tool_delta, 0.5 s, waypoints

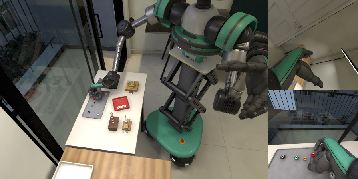R -307 898 785, -27 86 -44, -85 0 53, 16, tips 17 25 106, 17 68 108, 6 43 74, -10 40 66, -21 39 60. L 215 300 283, -93 -6 -36, -33 -31 89, 96, tips 15 12 123, 21 -106 124, 4 -106 125, -13 -107 122, -28 -104 102. Camera 912, -3 72 69, 100 4 0

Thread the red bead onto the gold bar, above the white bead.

R496500508500500500499t500502500i500498500m500500500r500500500l500500500 L500500500
